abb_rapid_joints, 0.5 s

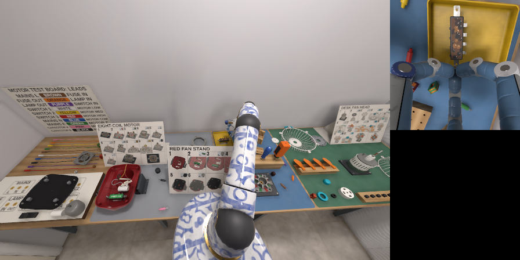R joints 32 65 -9 51 23 73 -8, 583 -295 902, 4 26 -96, 81 -57 -12, 3, tips 0 -10 133, 9 5 133, -8 5 132. Torso joints 585. Base. Head -15 45. Camera 19 129 1612, 68 -18 -71, -26 -97 0
MoveAbsJ [31.5,65.3,-8.6,51.1,22.6,72.6,-8.3], vmax, fine, tool0;
g_MoveTo 3.3;
Set_thumb [0.0,-9.8,132.6];
Set_index [9.0,4.9,132.7];
Set_middle [-7.8,4.5,132.3];
Set_torso [585.1];
Set_base [0.0,0.0,0.0];
Set_head [-15.1,45.1];

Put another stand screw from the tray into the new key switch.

MoveAbsJ [24.5,45.4,-8.9,74.1,20.3,67.7,-7.3], vmax, fine, tool0;
g_MoveTo 0.0;
Set_thumb [0.0,-6.5,130.6];
Set_index [3.8,1.9,129.7];
Set_middle [-3.7,2.5,129.3];
Set_base [0.1,0.1,0.0];
Set_head [-14.9,45.0];
